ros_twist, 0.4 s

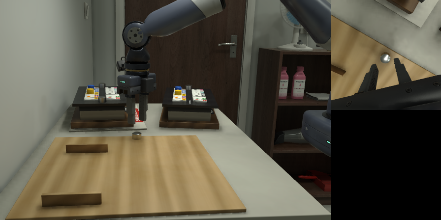R 641 -85 68, 0 0 -100, -66 -75 0, 37. Base. Camera 664 823 308, -11 -97 -23, -99 10 2

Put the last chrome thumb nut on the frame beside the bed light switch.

twist: {linear: {x: 0.002, y: -0.001, z: -0.089}, angular: {x: 0.00, y: 0.00, z: 0.00}}
gripper: {position: 0.037}
cmd_vel: {linear: {x: 0.000, y: 0.000}, angular: {z: 0.000}}
